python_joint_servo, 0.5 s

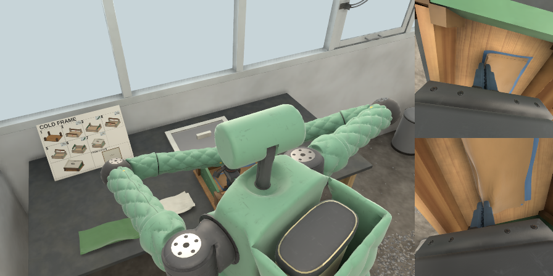R joints 81 96 -112 141 61 -69 -21, 398 -468 48, 6 -2 -100, 94 -33 7, 3. L joints 80 -3 -104 108 -108 81 5, 457 -297 48, 6 -2 -100, 94 -33 7, 3. Torso joints 705. Base. Camera -295 489 1235, 58 -51 -63, -67 -74 -3
right.servo_j([1.407, 1.675, -1.949, 2.454, 1.070, -1.200, -0.360])
right.gripper.move(0.003)
left.servo_j([1.390, -0.051, -1.812, 1.883, -1.892, 1.412, 0.081])
left.gripper.move(0.003)
torso.move(0.705)
base.move(0.000, 0.000, 0.000)

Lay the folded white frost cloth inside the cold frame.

right.servo_j([1.409, 1.678, -1.943, 2.455, 1.078, -1.205, -0.364])
right.gripper.move(0.020)
left.servo_j([1.391, -0.048, -1.809, 1.887, -1.894, 1.409, 0.083])
left.gripper.move(0.020)
